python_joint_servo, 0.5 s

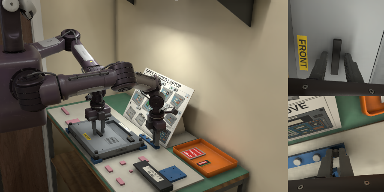R joints 97 8 -125 58 -63 23 -31, 605 -103 817, 0 0 -100, -10 -100 0, 11. L joints 101 24 -114 113 -69 1 92, 390 68 840, 0 0 -100, 100 8 0, 30. Torso joints 684. Base. Camera -70 -1274 1564, 43 83 -36, 89 -46 1
right.servo_j([1.687, 0.136, -2.187, 1.010, -1.097, 0.399, -0.535])
right.gripper.move(0.011)
left.servo_j([1.762, 0.421, -1.988, 1.979, -1.196, 0.022, 1.603])
left.gripper.move(0.030)
torso.move(0.684)
base.move(0.000, 0.000, 0.000)

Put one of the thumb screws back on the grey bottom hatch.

right.servo_j([1.805, 0.250, -2.125, 1.227, -1.166, 0.369, -0.500])
right.gripper.move(0.000)
left.servo_j([1.793, 0.410, -1.952, 1.932, -1.231, 0.084, 1.591])
left.gripper.move(0.023)
